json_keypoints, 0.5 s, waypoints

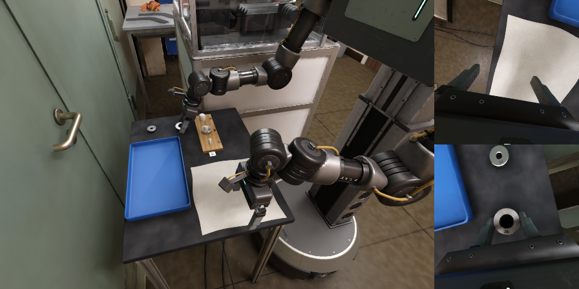R 590 -295 17, 41 -3 -91, -7 -100 0, 52. L 477 157 69, 15 0 -99, 0 -100 0, 110. Base. Camera 627 432 594, -19 -70 -69, -97 26 0
{"right": {"points": [540.6, -291.4, 126.5, 592.4, -259.5, 17.0, 587.2, -331.1, 17.2]}, "left": {"points": [459.2, 156.7, 187.3, 477.2, 91.8, 68.6, 477.0, 221.8, 68.7]}, "base": [0.0, 0.0, 0.000]}

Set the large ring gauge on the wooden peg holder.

{"right": {"points": [506.2, -298.9, 186.4, 558.3, -271.8, 77.0, 552.6, -335.4, 77.1]}, "left": {"points": [459.1, 156.8, 187.4, 477.1, 91.8, 68.7, 476.9, 221.8, 68.8]}, "base": [0.2, 0.0, 0.000]}
